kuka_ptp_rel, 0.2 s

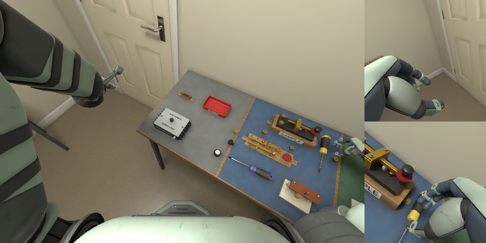R joints 137 66 -40 79 -29 -4 -27, 376 -633 121, 15 20 -97, 84 -54 2, 30, tips 13 18 105, 19 60 105, 5 61 105, -8 34 56. L joints 151 -6 -1 127 20 27 70, 540 262 329, 53 -19 -83, -56 -81 -18, 18, tips 13 -18 105, 13 -61 106, 6 -37 62, -9 -34 55. Torso joints 830. Base. Head 0 58. Camera 122 -3 746, 53 0 -85, 0 -100 0

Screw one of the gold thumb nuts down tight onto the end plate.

R: PTP_REL {A1 -1.55, A2 0.46, A3 4.22, A4 -1.59, A5 8.66, A6 3.14, A7 3.84}
R: GRIP(29.4)
L: GRIP(18.0)
